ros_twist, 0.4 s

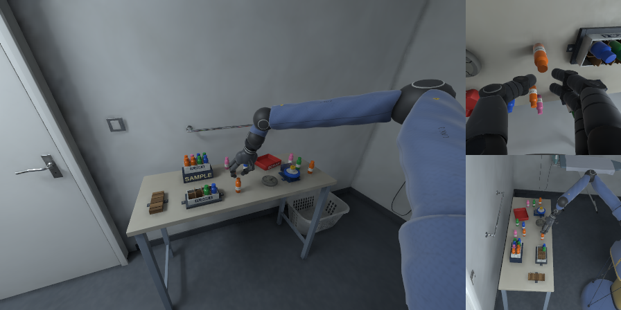R 819 -306 129, 40 12 -91, 7 98 16, 26, tips 0 -25 176, 15 24 179, -15 23 178. Base. Head -19 26. Camera 143 -37 599, 85 -29 -44, -33 -94 0

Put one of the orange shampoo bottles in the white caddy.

twist: {linear: {x: 0.004, y: 0.003, z: -0.052}, angular: {x: 0.01, y: 0.00, z: 0.00}}
gripper: {position: 0.026}
thumb: {thumb_x: 0.000, thumb_y: 0.000, thumb_z: 0.000}
index: {index_x: 0.000, index_y: 0.000, index_z: 0.000}
middle: {middle_x: 0.000, middle_y: 0.000, middle_z: 0.000}
cmd_vel: {linear: {x: 0.000, y: 0.000}, angular: {z: 0.000}}
head: {pan: 0.00, tilt: 0.00}
